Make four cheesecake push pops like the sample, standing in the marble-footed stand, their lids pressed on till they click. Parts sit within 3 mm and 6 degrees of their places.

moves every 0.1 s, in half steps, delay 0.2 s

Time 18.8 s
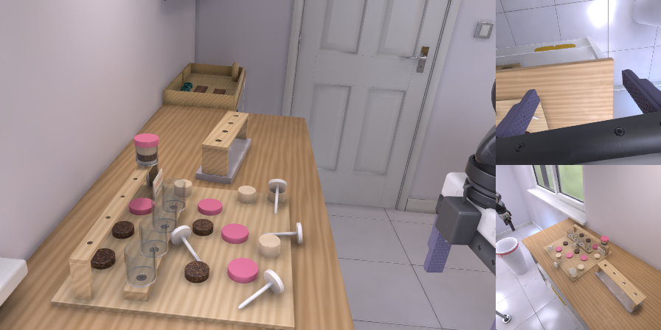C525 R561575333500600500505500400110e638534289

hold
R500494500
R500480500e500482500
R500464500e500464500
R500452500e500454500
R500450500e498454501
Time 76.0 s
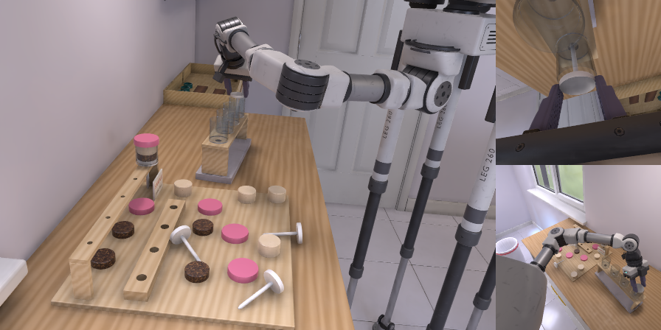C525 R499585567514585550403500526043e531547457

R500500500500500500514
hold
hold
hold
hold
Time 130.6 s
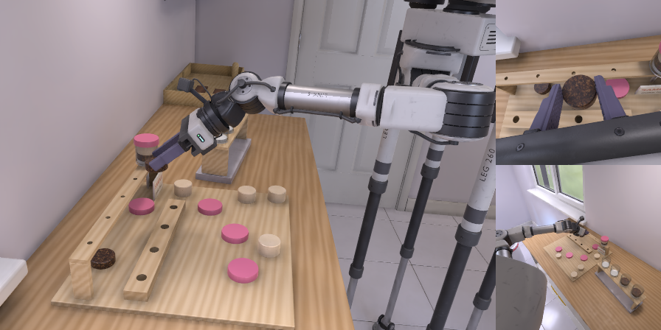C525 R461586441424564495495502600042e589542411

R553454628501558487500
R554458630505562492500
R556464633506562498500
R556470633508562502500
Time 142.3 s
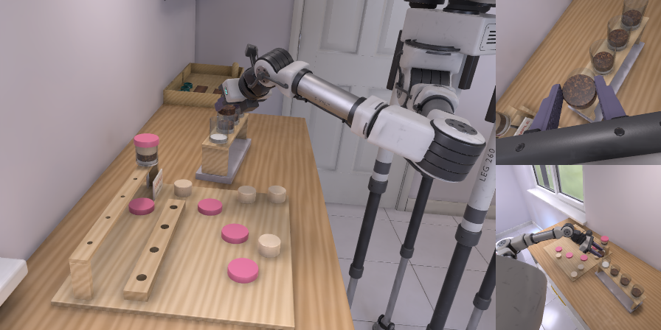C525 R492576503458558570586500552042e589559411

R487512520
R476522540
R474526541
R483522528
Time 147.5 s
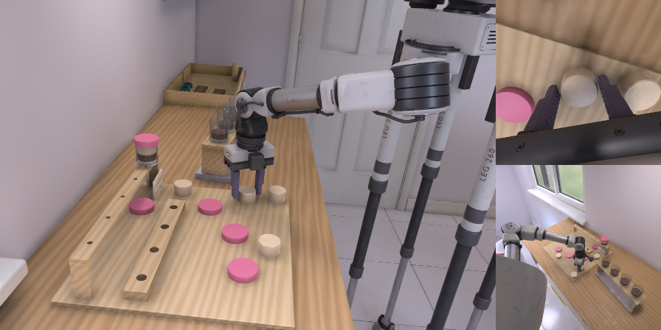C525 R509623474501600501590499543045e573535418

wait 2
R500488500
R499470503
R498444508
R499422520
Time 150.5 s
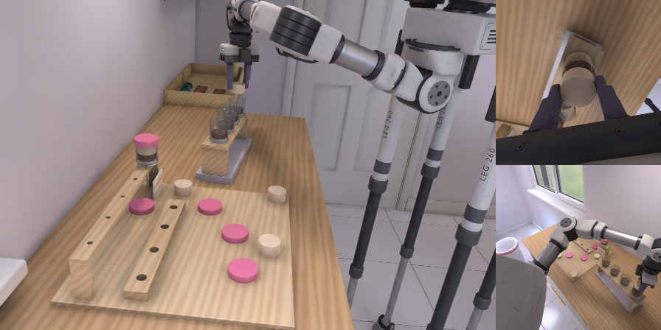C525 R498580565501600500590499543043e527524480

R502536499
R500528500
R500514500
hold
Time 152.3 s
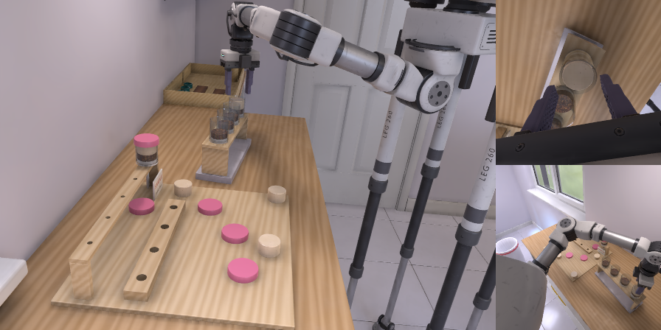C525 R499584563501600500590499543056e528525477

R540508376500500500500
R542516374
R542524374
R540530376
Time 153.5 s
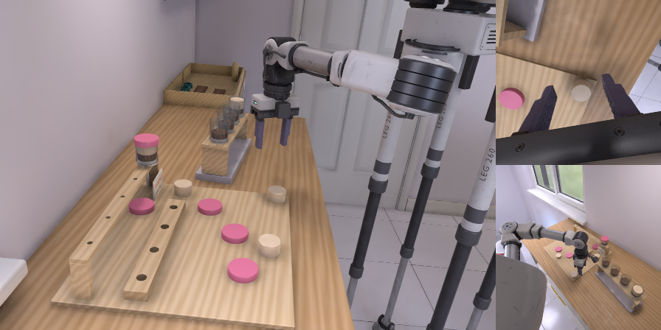C525 R523598490500600501590499543060e576536416

R509550473
R505534490
R502516499
hold
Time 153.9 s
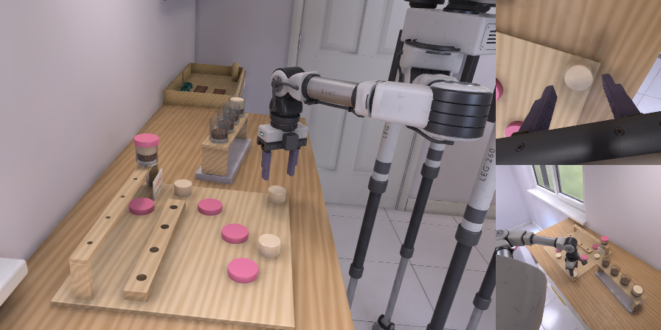C525 R527612478500600501590499543060e588543411

hold
hold
R499522496
R498542494498500501500
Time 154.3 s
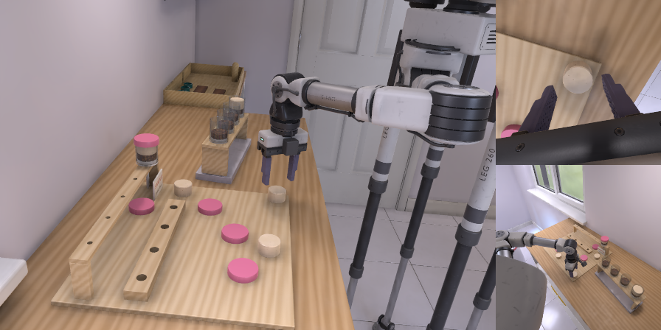C525 R527614478500600501590499543060e588544411

R499544496
R500534500
R500518500
R500506500
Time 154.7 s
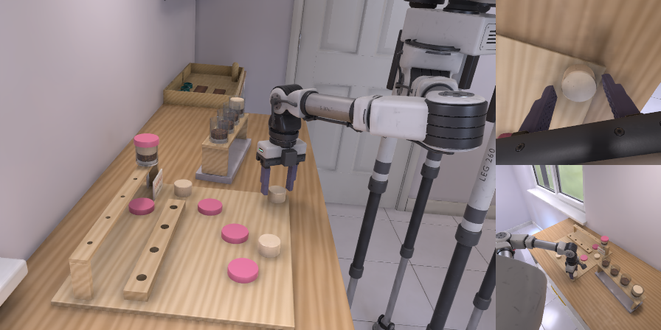C525 R527621477500600500590500543060e588547411

hold
R500500500500500500476
hold
hold
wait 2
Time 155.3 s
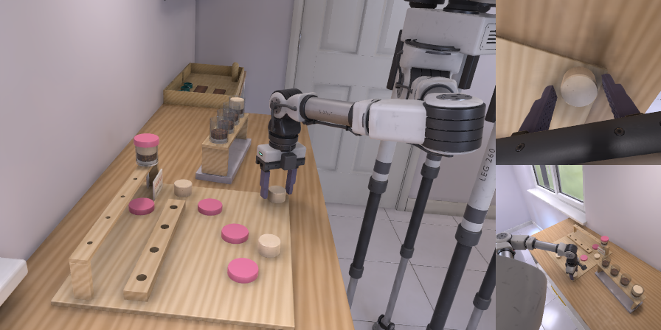C525 R527623477500600500590500543057e587548411

hold
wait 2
R500486500
R498466504
R492438520
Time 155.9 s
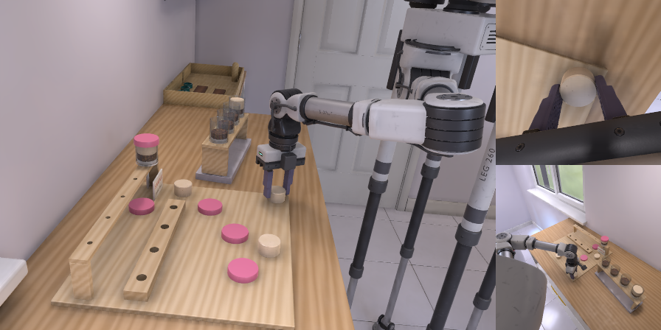C525 R527623477500600500590500543043e587548411

R482418538
R470408563
R459408584
R454414597
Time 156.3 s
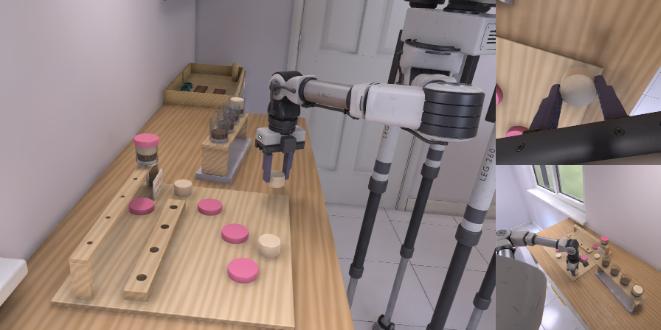C525 R525611481500600500590500543043e584542413

R453422603e398460567
R449430608e399466576
R448436611
R447442613
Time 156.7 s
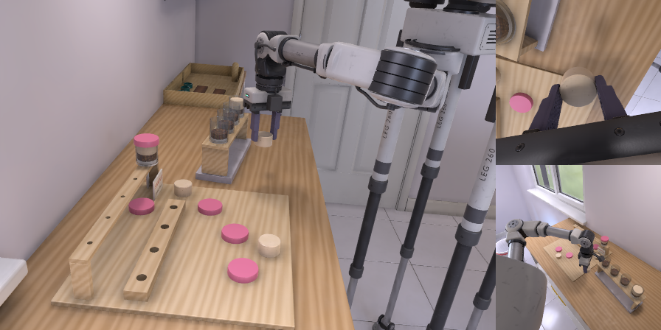C525 R516592500500600500590500543043e564532424

R446448614
R446458614
R448470611
R455488592
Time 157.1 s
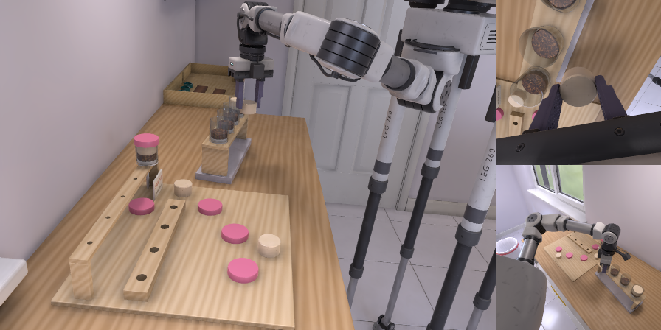C525 R505580524501600499590500543043e545524443

R467506570
R480520539
R489522517
R497516502
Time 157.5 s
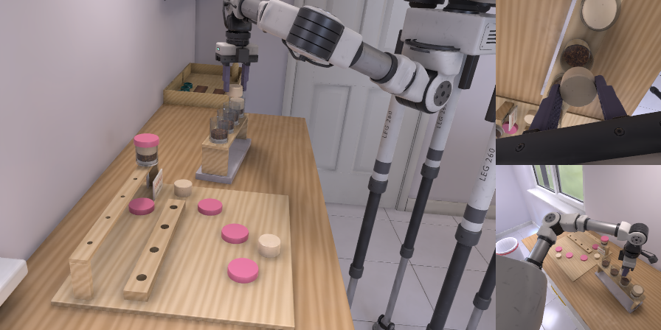C525 R496577544501600499590500543043e534523463

R500506500
hold
hold
R501516502
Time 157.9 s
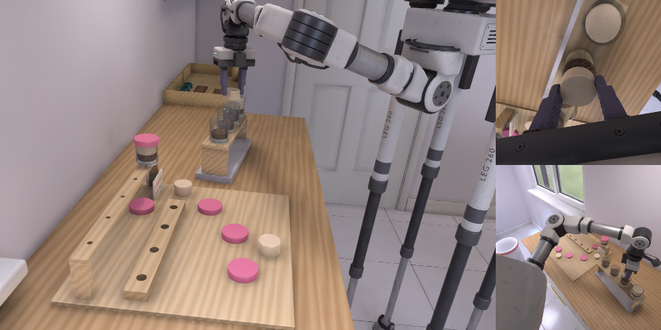C525 R494580546500600499590500543043e532524464

R502534503502500499500
R499536503
R500528500
R500514500
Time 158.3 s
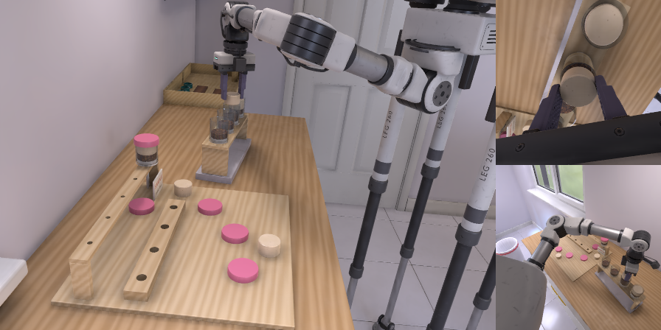C525 R495584547501600500590499543043e532526464

hold
R500500500
hold
R500500500500500500514
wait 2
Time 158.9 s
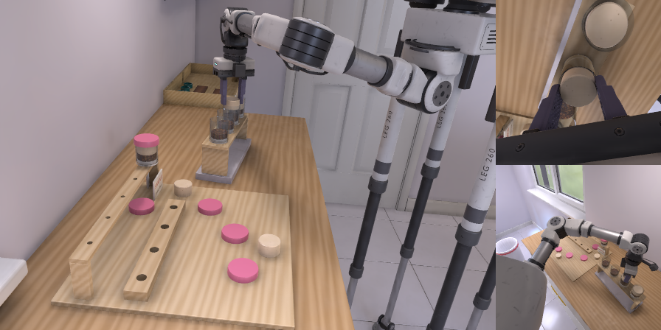C525 R495587547501600500590499543043e531528464

hold
hold
hold
hold
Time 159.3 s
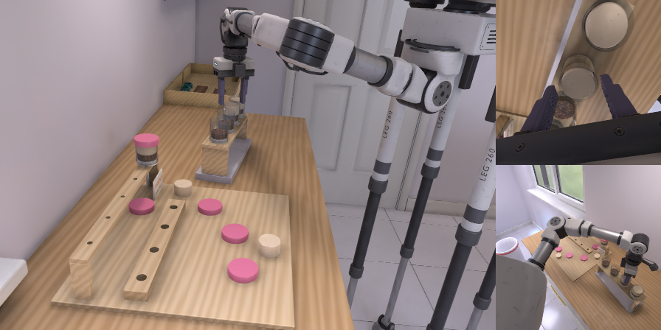C525 R495587547501600500590499543057e531528464

R501488497
R502474492
R507462467
R513460436500500500504
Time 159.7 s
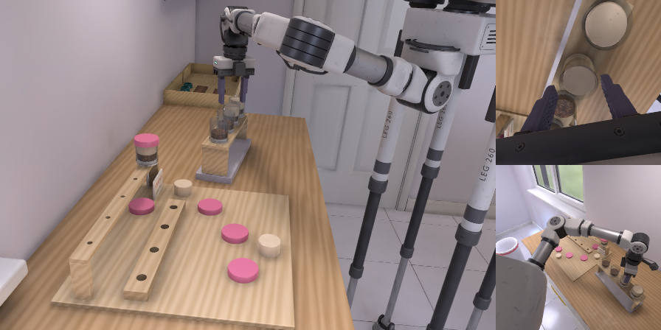C525 R495585546501600500590499543057e531527464

R519468401
R524482379
R528496367
R528506364
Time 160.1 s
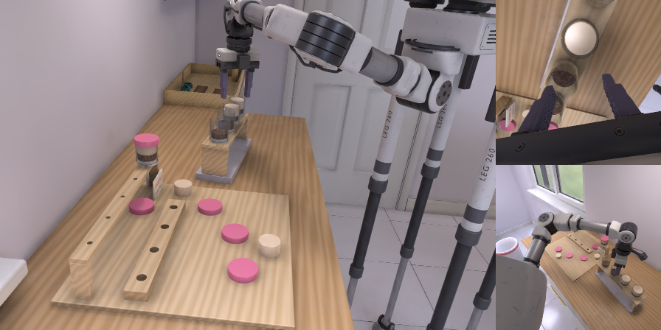C525 R498578531500600501590500543061e538524453

R528514364e584524409
R527518365e588530416
R528524367
R528526367
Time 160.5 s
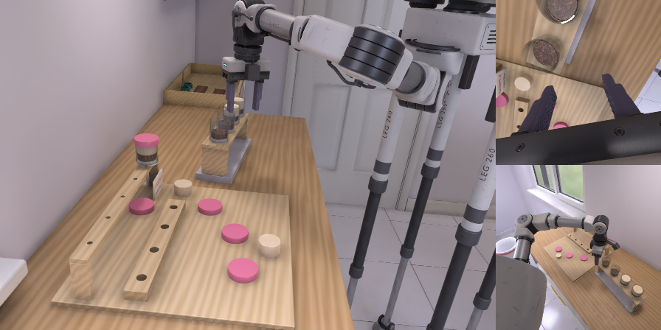C525 R503579502500600501590499543061e555526432

R528530367
R528532367
R527538370
R525540371
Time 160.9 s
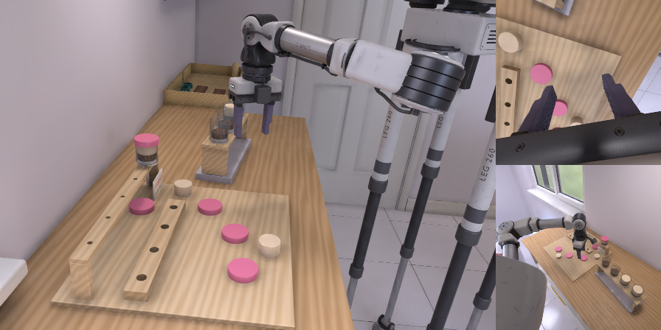C525 R509585474500600501590499543061e576533417

R527546373
R526550375
R525558378
R522562388
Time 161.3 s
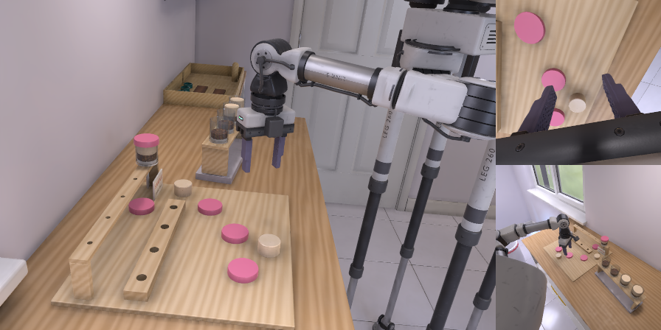C525 R515594447500600501590499543061e595540410

R518564411
R513562436
R506550465
R503534486
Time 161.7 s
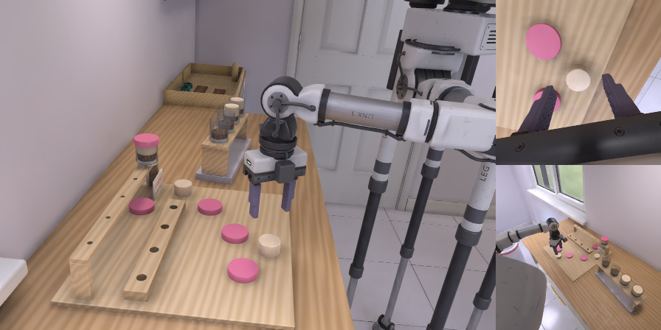C525 R519608426501600502590499543061e607548408

R501516497
hold
hold
hold
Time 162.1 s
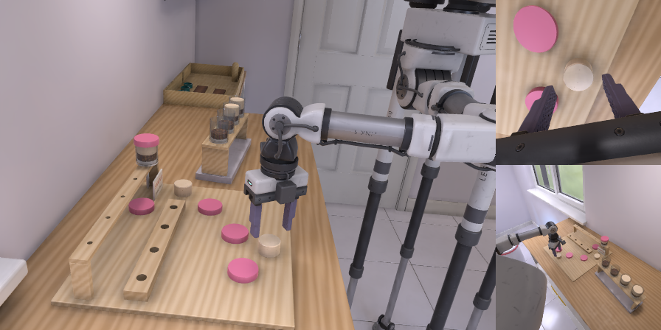C525 R520614422500600501590499543061e609552408

hold
R499522503499500498500
R499544503
R499546503
R500534500
R500520500
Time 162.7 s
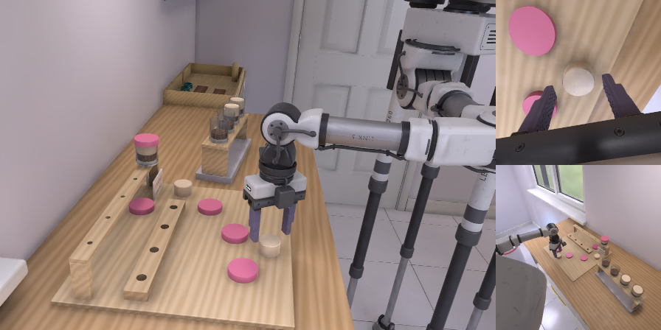C525 R520618423501600501590499543061e608553408

hold
hold
R500498500498500501475
hold
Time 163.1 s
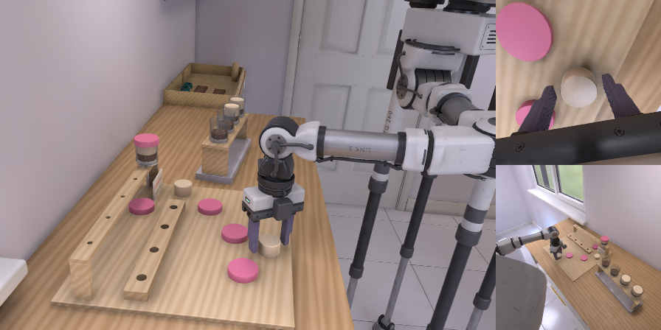C525 R520623423501600501590499543061e608556408

R500500500
hold
hold
hold
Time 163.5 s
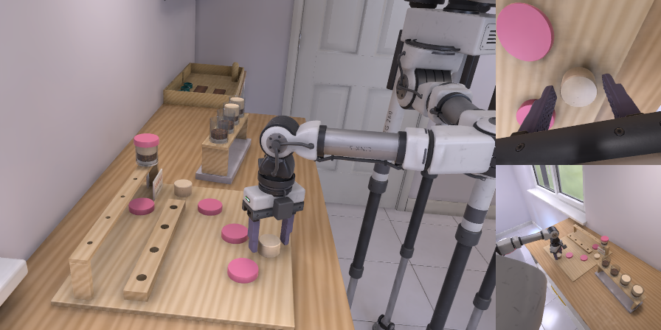C525 R520623423501600500590500543061e608555408

hold
hold
hold
R500500500500500500504
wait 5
R500488500
R499470503
R496446519e494482499
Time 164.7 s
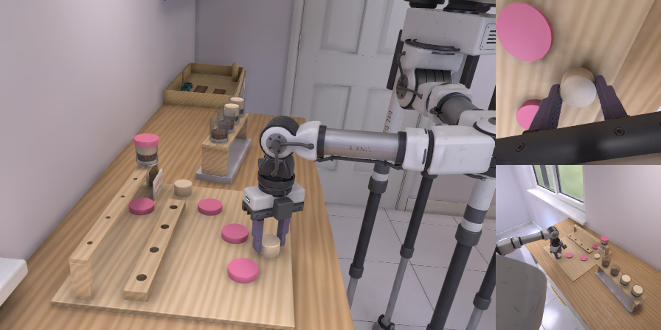C525 R520623423501600500590499543044e608556408

R490430540
R481422565
R475420586
R472426600
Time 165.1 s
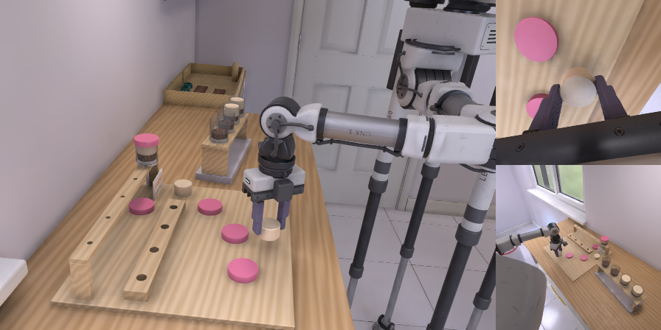C525 R519613427500600500590500543044e607552408

R473432604
R470438608
R470442611
R469446613
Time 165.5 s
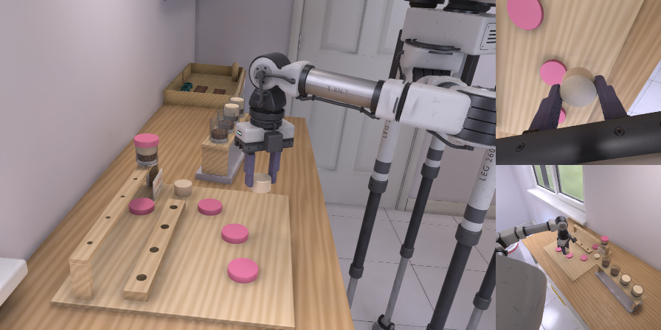C525 R513597447501600499590500543044e595542410

R467450615
R467454615
R467456615
R469460616
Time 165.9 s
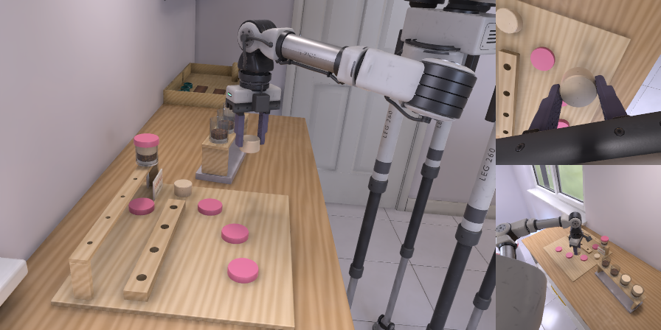C525 R507585470501600499590500543044e578534416

R468464619500500500500
R466470620
R466476620
R467486617e424492581
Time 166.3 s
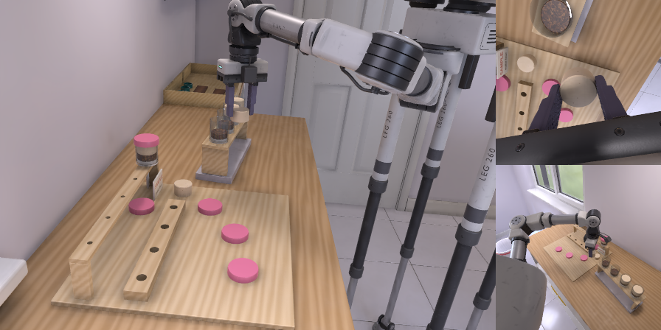C525 R500577495501600499590499544044e559527429

R470498608
R477516585
R483528561
R490532533
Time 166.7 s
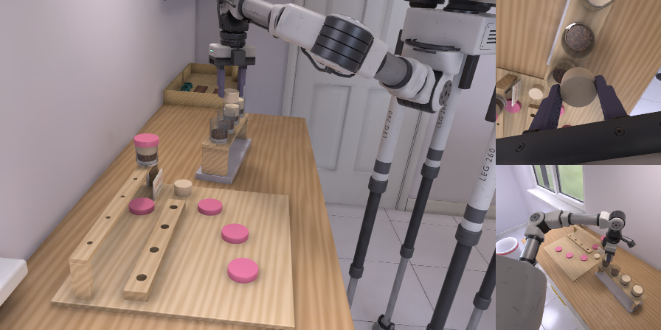C525 R493574520502600499590499544044e543524446

R496526512
R498514501
R500504500
hold
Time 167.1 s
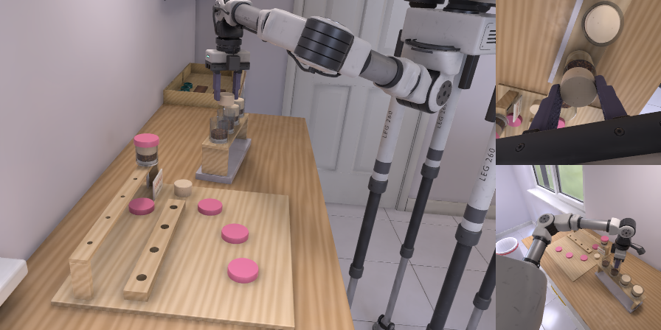C525 R491580528501600499590499544044e538526452

hold
R503516498
R505532497
R503534498
R500526500
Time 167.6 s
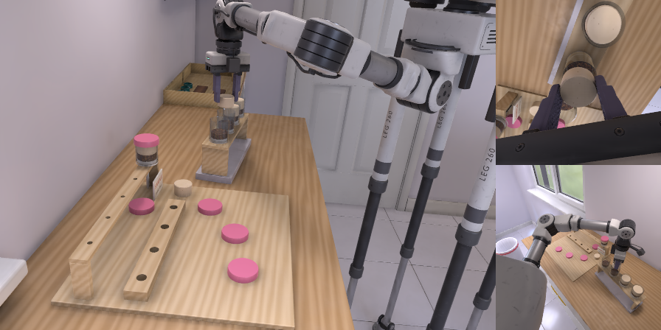C525 R491581528501600499590499544044e538527452

R500514500
hold
hold
hold
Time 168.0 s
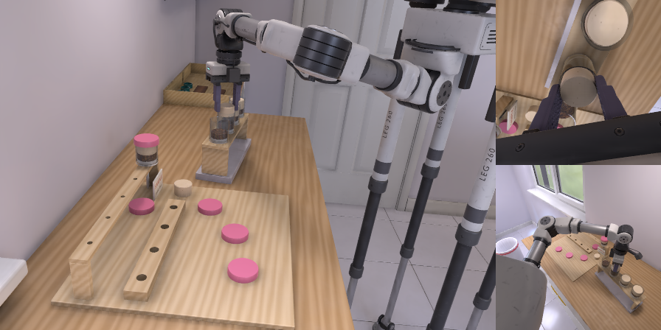C525 R492587528501600499590499543044e537530451

R500500500500500500513
hold
hold
hold
hold
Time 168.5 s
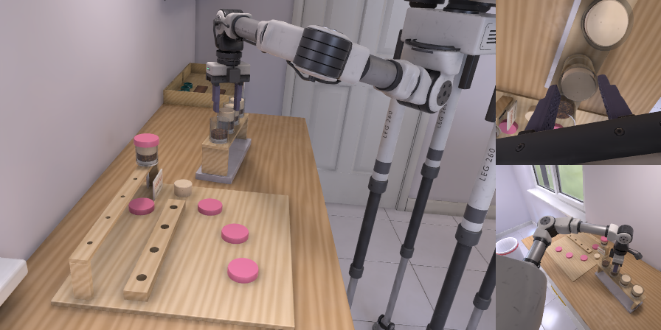C525 R492587528501600499590499543056e537530451

hold
hold
hold
R499488498
R496474493500498500504
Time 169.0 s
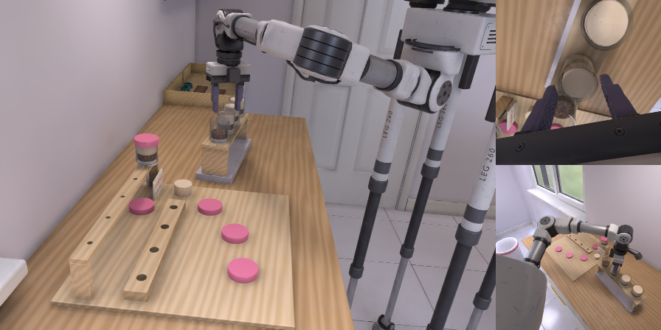C525 R492587528501600499590499543057e537530451

R489460472500494500500
R475458444500490500500
R462470413500482500500
R452488390500476500500
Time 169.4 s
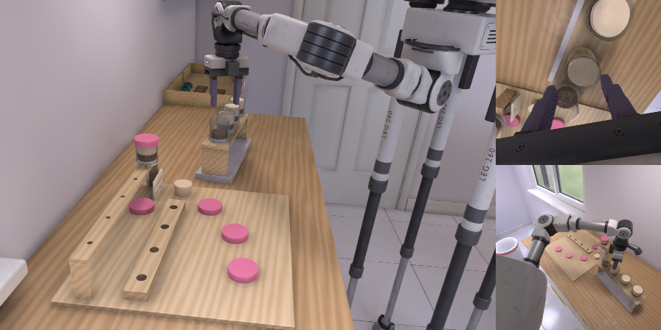C525 R489580522501600499588499547061e540527449

R448512381500470500500
R448532381501468502500
R453556388501466502500
R456574397500466500500
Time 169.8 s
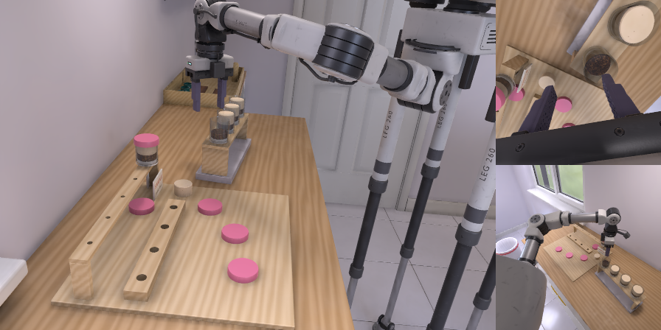C525 R480580501502600500579499562061e545527442

R464592416500470500500
R472602435498474501500
R481600460498482501500
R490586481498488501500
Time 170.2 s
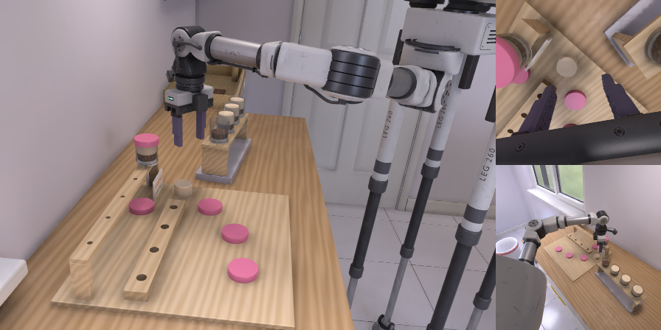C525 R471597481502600500562499578061e548535435

R496560493
R499536498501498502500
R500516500
hold
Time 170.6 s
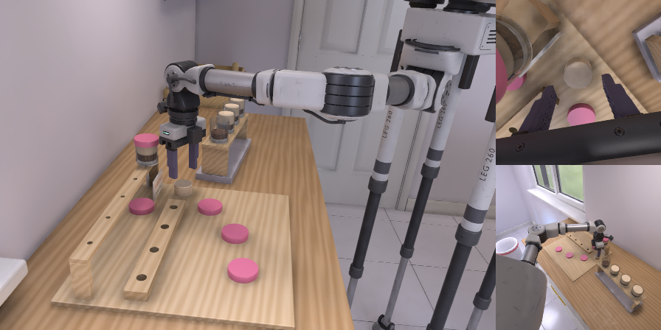C525 R469613477501600500556499583061e548544434

hold
R498522501
R498542501500502500500
R499546503
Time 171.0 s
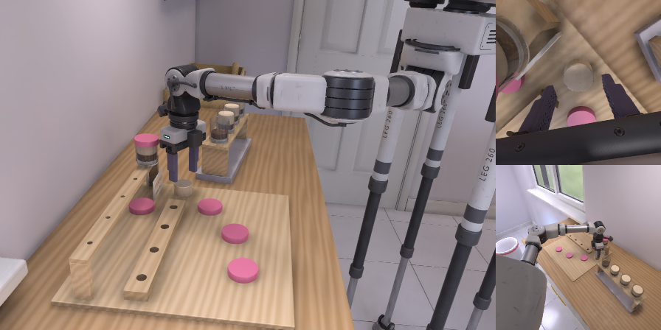C525 R469615477501600500556499583061e548545434

R500534500
R500518500
hold
hold
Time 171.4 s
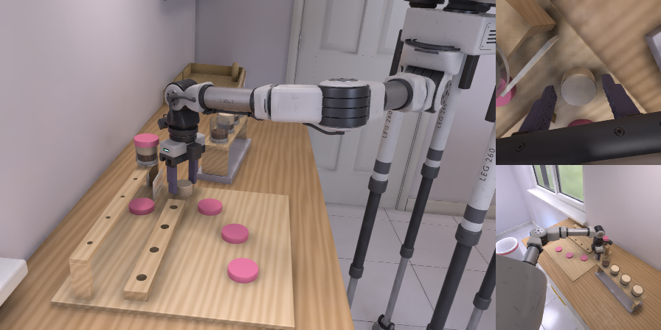C525 R469623477501600500557499582061e547549434

R500500500500500500476
hold
hold
hold
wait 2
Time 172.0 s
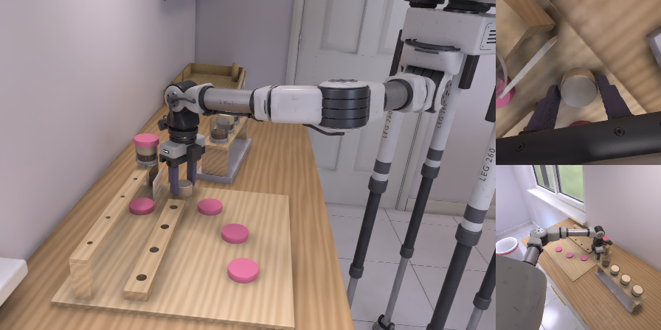C525 R469623477501600500557499582044e547550434

hold
R500500500500500500504
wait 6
R500488500
R501472502
R503444505
R508420512
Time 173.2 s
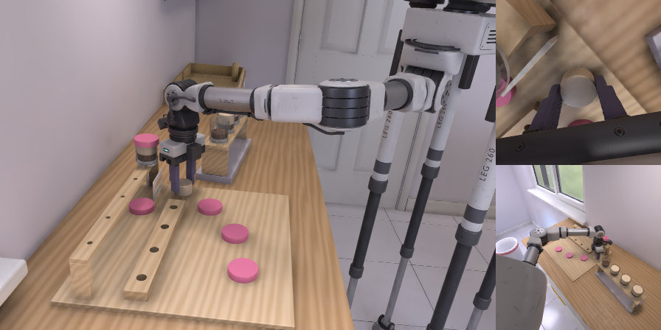C525 R469622477501600500557499582043e547549434

R513400523
R522390538
R530390552
R536398562
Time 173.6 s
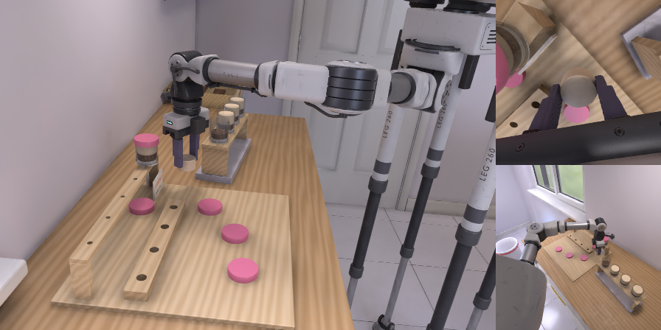C525 R472601482501600500557499582043e549538434

R543408572e498456518
R546420577
R543440577
R540460572
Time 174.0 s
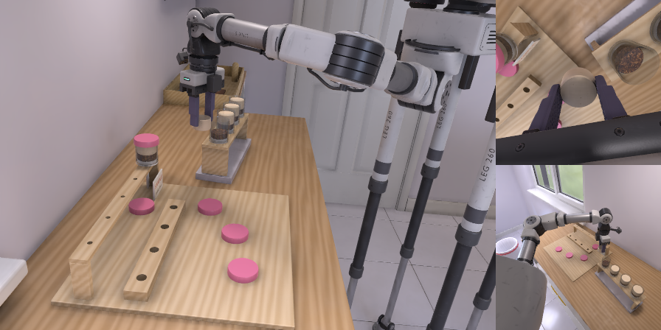C525 R479583494500600500557500582043e549529437

R533488557
R524510540
R513522520
R505522508500500500500
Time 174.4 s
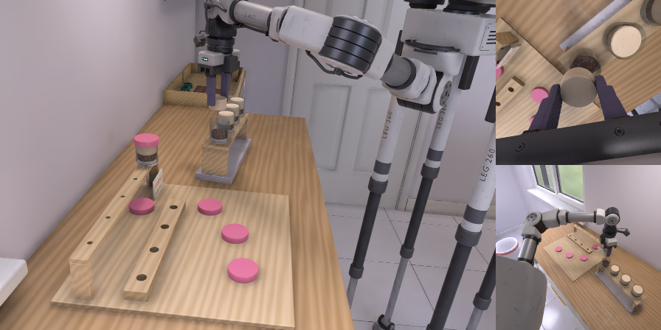C525 R487577509501600500557499582043e547524441

R499514503
hold
hold
hold
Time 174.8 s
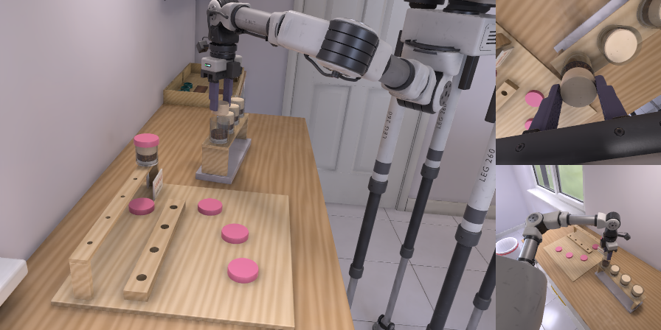C525 R488580510501600500557499582043e547525441

R501516497
R499534496
R501536497
R500526500
R500514500
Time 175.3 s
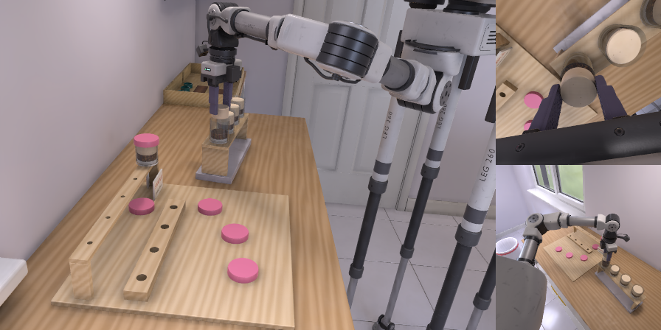C525 R488584509501600500557499582043e546527441

hold
hold
hold
R500500500500500500513
